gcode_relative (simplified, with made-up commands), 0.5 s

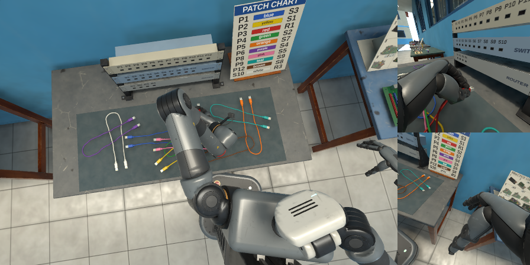R 310 -419 224, -7 29 -95, 98 18 -2, 96, tips 17 -13 122, 29 106 123, 6 107 125, -18 107 121. L 474 283 112, 66 19 -73, -3 -96 -28, 2, tips 18 -37 123, 24 -51 123, 6 -59 125, -14 -42 56. Base. Camera 126 240 1196, 21 3 -98, 12 -99 0

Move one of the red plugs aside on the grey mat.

T2 G91 G1 X12.2 Y-113.9 Z1.5 A0.4 B-0.4 C-27.1 S0.0
T2 M100 (thumb) -0.1 1.8 1.3
T2 M100 (index) 0.0 0.2 0.4
